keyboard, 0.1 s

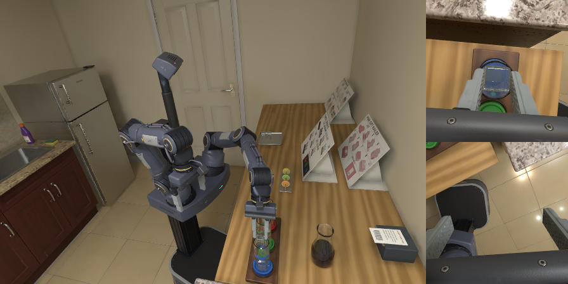R -149 558 652, 0 100 0, -59 0 -81, 110. L 76 773 648, -10 91 -39, -96 0 27, 31. Base. Camera 991, -6 48 88, 99 13 0

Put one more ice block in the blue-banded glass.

L> w1 x5
